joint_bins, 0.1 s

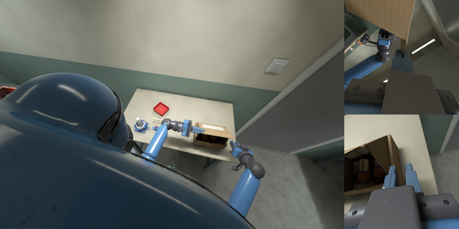R joints 3 -11 113 28 -59 -26, 518 -146 128, 68 37 -63, 38 -92 -13, 20. L joints 10 -12 103 90 -78 43, 437 58 209, 38 -92 1, 62 26 74, 2. Torso joints 776. Base. Camera 85 41 849, 45 31 -84, 57 -82 0

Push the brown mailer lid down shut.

128 150 118 131 97 125 53 128 128 128 128 128 125 1 128 128 128 128
